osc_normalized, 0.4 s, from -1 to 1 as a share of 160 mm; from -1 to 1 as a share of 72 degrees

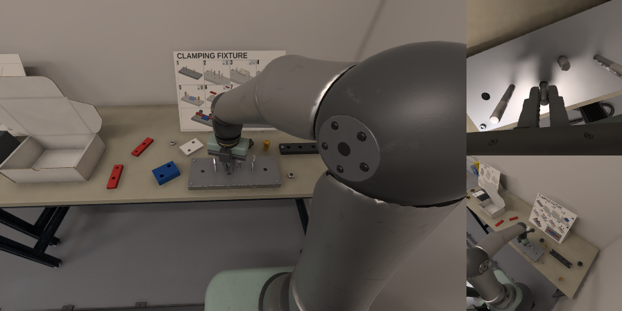R 397 147 55, 0 0 -100, -26 -96 0, 11. Camera 11 147 547, 66 -2 -75, -4 -100 0

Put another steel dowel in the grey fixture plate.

[0.003, 0.002, -0.086, 0.000, 0.000, 0.000, 1.00]
